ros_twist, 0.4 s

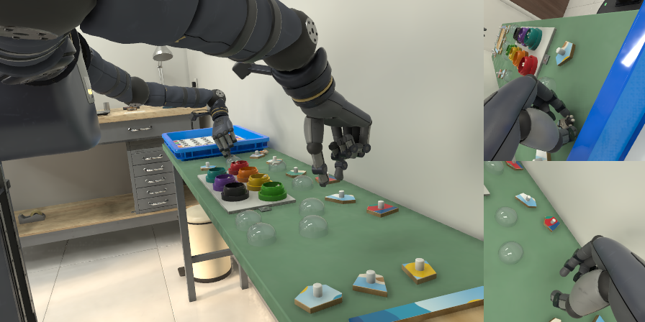R 470 -310 138, 0 0 -100, 91 42 0, 12, tips 15 28 124, 15 66 125, 7 44 74, -10 41 66, -21 39 60. L 514 484 16, 28 -13 -95, 42 91 0, 6, tips 15 -32 125, 15 -63 126, 7 -43 74, -10 -40 66, -21 -39 59. Base. Camera 179 -829 301, 27 94 -22, 95 -30 -8

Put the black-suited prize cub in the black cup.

right_twist: {linear: {x: 0.000, y: 0.000, z: 0.000}, angular: {x: 0.00, y: 0.00, z: 0.00}}
right_gripper: {position: 0.013}
right_thumb: {thumb_x: 0.000, thumb_y: 0.000, thumb_z: 0.000}
right_index: {index_x: 0.000, index_y: 0.000, index_z: 0.000}
right_middle: {middle_x: 0.000, middle_y: 0.000, middle_z: 0.000}
right_ring: {ring_x: 0.000, ring_y: 0.000, ring_z: 0.000}
right_little: {little_x: 0.000, little_y: 0.000, little_z: 0.000}
left_twist: {linear: {x: -0.001, y: -0.007, z: 0.021}, angular: {x: 0.01, y: 0.02, z: 0.00}}
left_gripper: {position: 0.000}
left_thumb: {thumb_x: 0.001, thumb_y: -0.009, thumb_z: -0.004}
left_index: {index_x: 0.001, index_y: 0.011, index_z: -0.004}
left_middle: {middle_x: 0.000, middle_y: 0.000, middle_z: -0.011}
left_ring: {ring_x: 0.000, ring_y: 0.000, ring_z: -0.010}
left_little: {little_x: 0.001, little_y: 0.000, little_z: -0.007}
cmd_vel: {linear: {x: 0.000, y: 0.000}, angular: {z: 0.000}}
